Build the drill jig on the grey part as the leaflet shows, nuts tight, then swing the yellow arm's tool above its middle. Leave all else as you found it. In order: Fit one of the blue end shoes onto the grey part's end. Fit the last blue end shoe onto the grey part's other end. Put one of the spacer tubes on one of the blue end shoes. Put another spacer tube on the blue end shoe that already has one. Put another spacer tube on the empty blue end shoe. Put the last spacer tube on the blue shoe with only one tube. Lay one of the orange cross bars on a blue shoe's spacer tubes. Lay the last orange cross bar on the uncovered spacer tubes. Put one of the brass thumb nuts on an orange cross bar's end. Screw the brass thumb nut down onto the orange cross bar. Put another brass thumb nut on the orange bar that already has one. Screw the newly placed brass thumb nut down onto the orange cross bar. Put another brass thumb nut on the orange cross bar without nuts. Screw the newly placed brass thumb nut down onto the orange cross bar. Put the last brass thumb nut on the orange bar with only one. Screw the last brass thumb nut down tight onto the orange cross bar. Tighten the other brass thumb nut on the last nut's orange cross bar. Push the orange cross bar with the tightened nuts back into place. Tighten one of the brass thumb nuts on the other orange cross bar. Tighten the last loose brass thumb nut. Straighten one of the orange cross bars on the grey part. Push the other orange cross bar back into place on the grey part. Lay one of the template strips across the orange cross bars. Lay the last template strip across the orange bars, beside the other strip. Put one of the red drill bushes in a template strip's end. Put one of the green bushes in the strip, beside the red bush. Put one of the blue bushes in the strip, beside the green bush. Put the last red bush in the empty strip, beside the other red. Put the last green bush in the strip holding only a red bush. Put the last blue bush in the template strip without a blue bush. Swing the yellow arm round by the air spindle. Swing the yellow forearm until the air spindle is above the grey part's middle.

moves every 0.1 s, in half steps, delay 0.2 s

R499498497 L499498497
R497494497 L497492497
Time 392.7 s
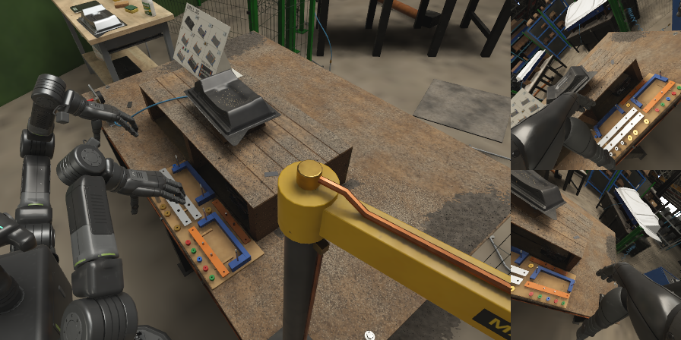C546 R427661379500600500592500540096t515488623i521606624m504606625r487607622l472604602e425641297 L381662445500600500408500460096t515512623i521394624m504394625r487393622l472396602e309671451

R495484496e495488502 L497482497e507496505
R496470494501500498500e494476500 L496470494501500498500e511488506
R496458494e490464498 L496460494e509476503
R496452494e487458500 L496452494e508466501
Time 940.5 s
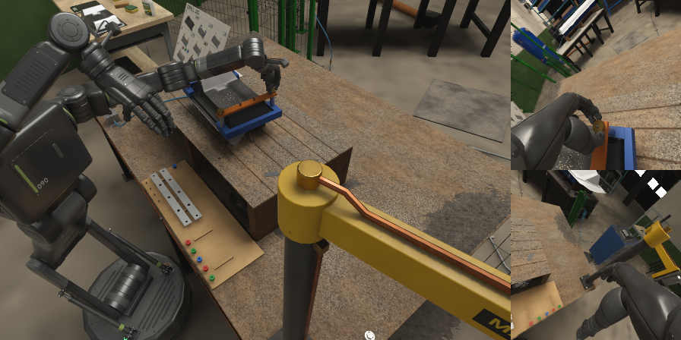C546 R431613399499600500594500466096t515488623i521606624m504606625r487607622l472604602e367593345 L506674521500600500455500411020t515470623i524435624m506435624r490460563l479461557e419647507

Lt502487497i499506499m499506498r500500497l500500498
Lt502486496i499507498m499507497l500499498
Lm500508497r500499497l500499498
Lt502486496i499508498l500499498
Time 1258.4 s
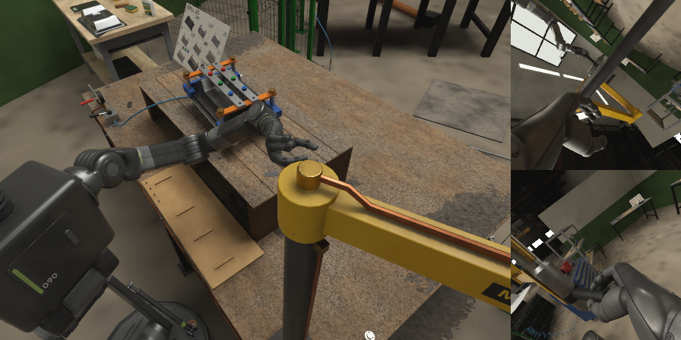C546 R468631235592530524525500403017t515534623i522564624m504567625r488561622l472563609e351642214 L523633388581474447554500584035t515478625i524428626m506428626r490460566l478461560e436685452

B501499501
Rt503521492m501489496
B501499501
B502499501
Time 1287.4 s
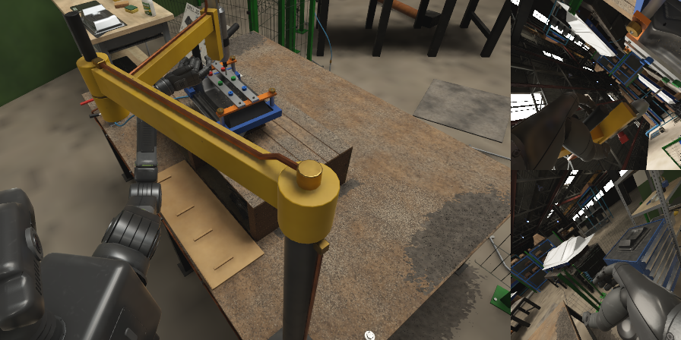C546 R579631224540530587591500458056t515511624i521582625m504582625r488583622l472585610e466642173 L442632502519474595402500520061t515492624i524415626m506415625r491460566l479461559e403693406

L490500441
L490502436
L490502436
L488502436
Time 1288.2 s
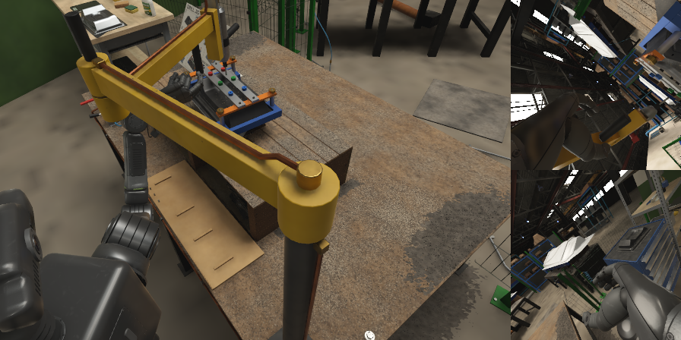C546 R579631224540529587591500458056t515511624i521582625m504582625r488583622l472585610e466642173 L438633480519474595402500519061t515492624i524415626m506415625r491460566l479461559e397703394

L503498499
hold
hold
hold
L502496494
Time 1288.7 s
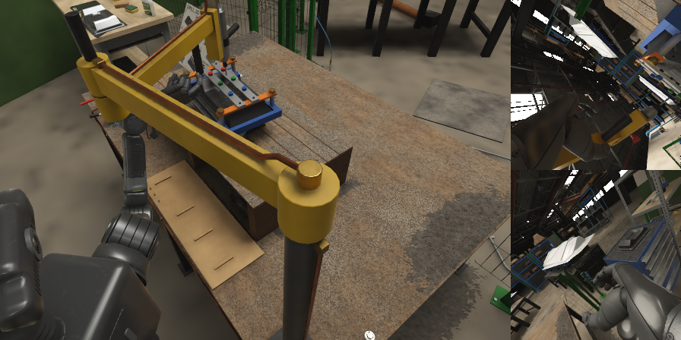C546 R579631224540529587591500458056t515511624i521582625m504582625r488583622l472585610e466642173 L438633480519474595402500520061t515492624i524415626m506415625r491460566l479461559e397703394

L505496491
L505498493
hold
hold
hold
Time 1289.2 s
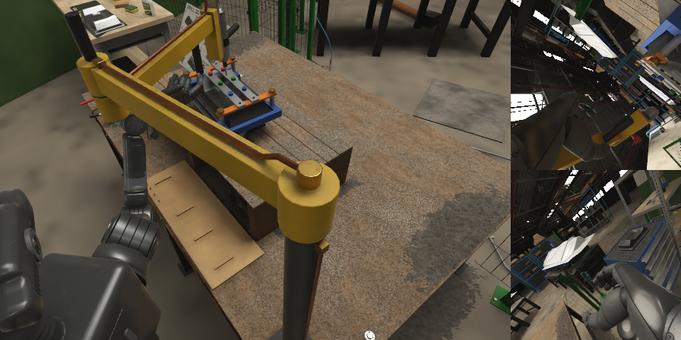C546 R579631224540529587591500458056t515511624i521582625m504582625r488583622l472585610e466642173 L438633479519474595402500520061t515492624i524415626m506415625r491460566l479461559e397703394

hold
hold
hold
hold
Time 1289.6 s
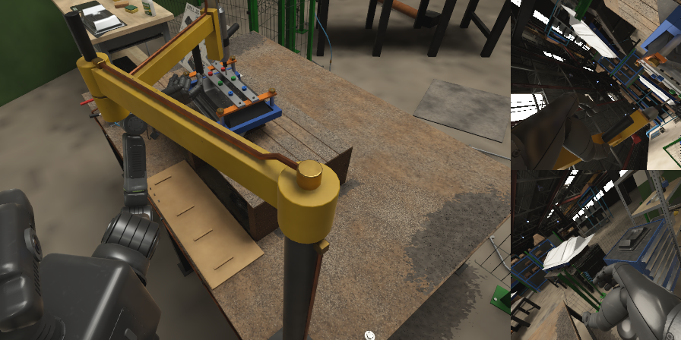C546 R579631224540529587591500458056t515511624i521582625m504582625r488583622l472585610e466642173 L438633479519474595402500520061t515492624i524415626m506415625r491460566l479461559e397703394

hold
hold
hold
hold
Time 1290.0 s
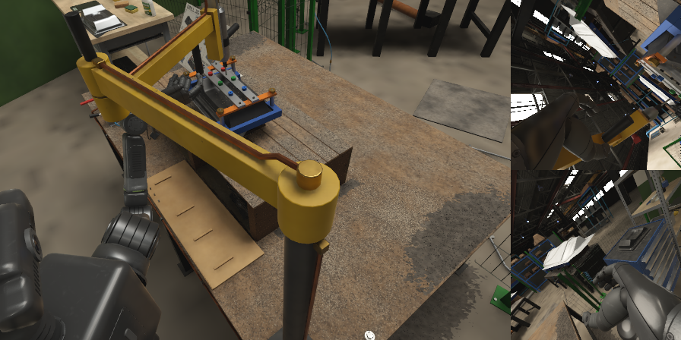C546 R579631224540529587591500458056t515511624i521582625m504582625r488583622l472585610e466642173 L438633479519474595402500520061t515492624i524415626m506415625r491460566l479461559e397703394

done
